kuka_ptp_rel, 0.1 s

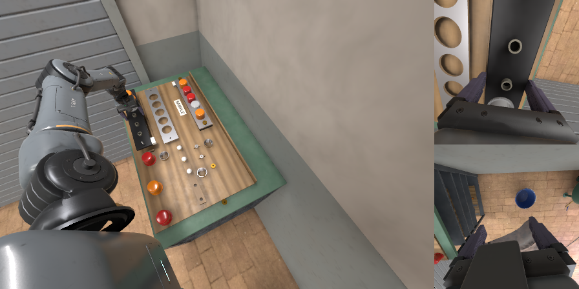R joints -35 132 16 130 -49 9 153, 363 -337 267, 0 0 -100, 0 -100 0, 94. L joints 37 88 -96 47 -37 34 148, 147 830 78, 0 0 -100, -99 16 0, 85. Torso joints 595. Base. Head 55 61. Camera 197 54 831, 27 40 -88, 82 -57 0

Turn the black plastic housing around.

R: PTP_REL {A1 0.02, A2 -0.03, A3 -0.04, A4 0.07, A5 -0.01, A6 -0.04, A7 0.01}
L: PTP_REL {A1 -2.00, A2 0.84, A3 -0.41, A4 1.84, A5 5.12, A6 0.15, A7 3.40}
L: GRIP(74.6)
